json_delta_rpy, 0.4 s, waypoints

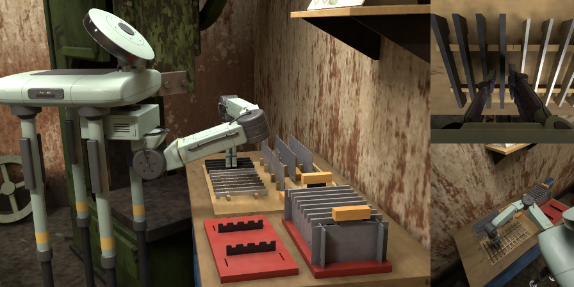R 419 394 61, 0 0 -100, 32 -95 0, 24. Base. Camera 775 -1408 630, -22 94 -26, 98 22 -3

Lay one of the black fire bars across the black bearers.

{"arm": {"position": {"x": 0.3, "y": -0.7, "z": -17.2}, "rotation": {"roll": 0.1, "pitch": 0.0, "yaw": 0.0}}, "base": {"forward": -0.1, "left": -0.2, "turn_left": 0.0}}
